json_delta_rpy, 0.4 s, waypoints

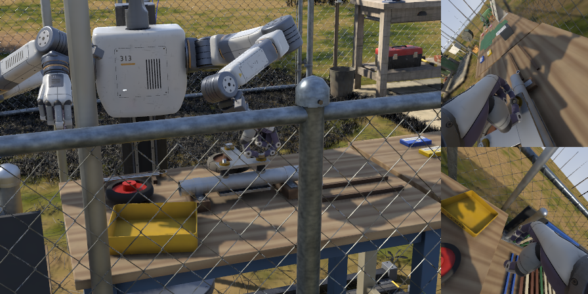R 603 -209 222, 0 0 -100, 100 -1 0, 48, tips 15 15 124, 24 78 125, 6 79 125, -10 40 66, -21 39 60. L 572 275 104, 0 0 -100, 14 -99 0, 5, tips 17 -33 106, 18 -60 108, 6 -45 63, -10 -42 56, -22 -42 51. Base. Camera 2090 -86 651, -94 16 -31, 17 98 -2

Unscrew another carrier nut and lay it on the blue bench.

{"right": {"position": {"x": 0.6, "y": 0.5, "z": -0.3}, "grip": 0.51, "thumb": {"thumb_x": 0.1, "thumb_y": -0.3, "thumb_z": 0.0}, "index": {"index_x": 0.0, "index_y": 0.2, "index_z": 0.0}, "middle": {"middle_x": 0.0, "middle_y": 0.1, "middle_z": 0.0}, "ring": {"ring_x": -0.1, "ring_y": 0.1, "ring_z": 0.1}, "little": {"little_x": 0.8, "little_y": 0.0, "little_z": 0.1}}, "left": {"position": {"x": 0.8, "y": -1.2, "z": 0.1}, "rotation": {"roll": 0.2, "pitch": 0.4, "yaw": 16.6}, "grip": 0.00, "thumb": {"thumb_x": 0.8, "thumb_y": -5.1, "thumb_z": -3.2}, "index": {"index_x": 1.1, "index_y": 7.3, "index_z": -3.5}, "middle": {"middle_x": 0.0, "middle_y": 0.7, "middle_z": -0.4}, "ring": {"ring_x": -0.5, "ring_y": 0.5, "ring_z": 0.6}, "little": {"little_x": 0.3, "little_y": 0.0, "little_z": -0.1}}, "base": {"forward": 0.0, "left": 0.2, "turn_left": 0.0}}
